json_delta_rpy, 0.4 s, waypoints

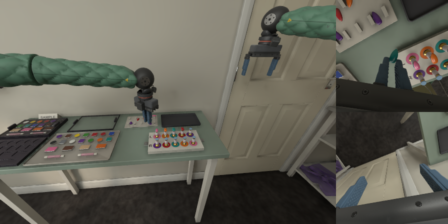R 801 -382 297, 0 0 -100, 0 100 0, 110. L 670 142 87, 1 0 -100, -51 -86 0, 14. Camera 152 5 433, 87 6 -49, 7 -100 0

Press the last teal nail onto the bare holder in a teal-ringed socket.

{"right": {"position": {"x": 0.1, "y": -0.8, "z": -0.3}}, "left": {"position": {"x": -65.2, "y": -96.0, "z": -0.4}, "rotation": {"roll": -0.2, "pitch": 0.4, "yaw": 30.6}, "grip": 0.09}}
